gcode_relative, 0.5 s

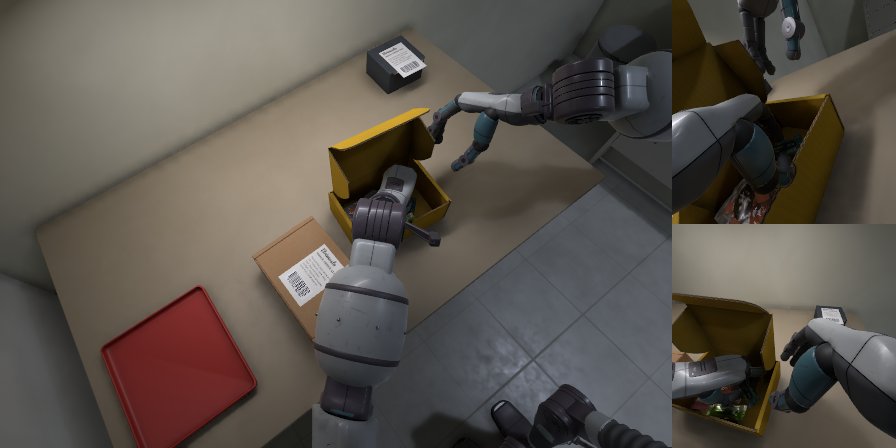R 679 -124 148, 7 50 -86, 98 -19 -3, 61, tips 22 17 153, 30 99 155, 6 99 155. L 696 -21 22, 14 -19 -97, -60 76 -24, 15, tips 24 -33 133, 26 -80 135, 9 -56 79. Base. Camera 413 335 776, 38 -24 -89, -61 -79 -4

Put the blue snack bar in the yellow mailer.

T2 G91 G1 X-0.2 Y-0.8 Z-2.7 A-0.1 B0.1 C0.4 S0.0
T2 M100 (thumb) -0.2 -1.7 0.0
T2 M100 (index) -0.8 2.0 0.7
